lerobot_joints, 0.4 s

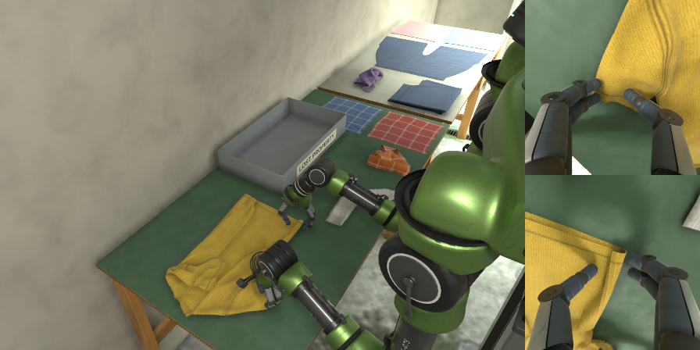R joints -4 5 104 14 -71 160, 552 -161 25, 0 0 -100, -91 -41 0, 42, tips 0 -30 146, 12 29 147, -12 29 147. L joints -11 -7 117 8 -71 167, 469 130 25, 0 0 -100, 92 -40 0, 31, tips 0 25 145, 12 -24 146, -12 -24 147. Torso joints 601. Base. Camera 39 663 1004, 48 -61 -62, -80 -59 -4
{"right_j1.pos": -4.3, "right_j2.pos": 5.1, "right_j3.pos": 103.9, "right_j4.pos": 13.5, "right_j5.pos": -71.1, "right_j6.pos": 160.0, "right_grip.pos": 33, "right_thumb_x.pos": 0.0, "right_thumb_y.pos": -29.9, "right_thumb_z.pos": 145.7, "right_index_x.pos": 11.5, "right_index_y.pos": 28.7, "right_index_z.pos": 146.9, "right_middle_x.pos": -11.5, "right_middle_y.pos": 29.2, "right_middle_z.pos": 147.0, "left_j1.pos": -11.1, "left_j2.pos": -6.5, "left_j3.pos": 116.6, "left_j4.pos": 8.4, "left_j5.pos": -71.1, "left_j6.pos": 167.4, "left_grip.pos": 25, "left_thumb_x.pos": 0.0, "left_thumb_y.pos": 24.8, "left_thumb_z.pos": 145.5, "left_index_x.pos": 11.5, "left_index_y.pos": -23.7, "left_index_z.pos": 146.3, "left_middle_x.pos": -11.5, "left_middle_y.pos": -23.9, "left_middle_z.pos": 146.5, "t1.pos": 601.4, "forward.pos": 0.0, "left.pos": 0.0, "turn_left.pos": 0.0}

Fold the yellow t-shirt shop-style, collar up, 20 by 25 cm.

{"right_j1.pos": -4.3, "right_j2.pos": 5.0, "right_j3.pos": 102.4, "right_j4.pos": 13.7, "right_j5.pos": -69.6, "right_j6.pos": 159.6, "right_grip.pos": 33, "right_thumb_x.pos": 0.0, "right_thumb_y.pos": -30.1, "right_thumb_z.pos": 145.7, "right_index_x.pos": 11.5, "right_index_y.pos": 28.9, "right_index_z.pos": 146.9, "right_middle_x.pos": -11.5, "right_middle_y.pos": 29.3, "right_middle_z.pos": 147.0, "left_j1.pos": -11.1, "left_j2.pos": -6.8, "left_j3.pos": 115.4, "left_j4.pos": 8.5, "left_j5.pos": -69.6, "left_j6.pos": 167.2, "left_grip.pos": 25, "left_thumb_x.pos": 0.0, "left_thumb_y.pos": 24.7, "left_thumb_z.pos": 145.6, "left_index_x.pos": 11.5, "left_index_y.pos": -23.5, "left_index_z.pos": 146.7, "left_middle_x.pos": -11.5, "left_middle_y.pos": -24.2, "left_middle_z.pos": 146.6, "t1.pos": 601.2, "forward.pos": 0.0, "left.pos": 0.0, "turn_left.pos": 0.0}
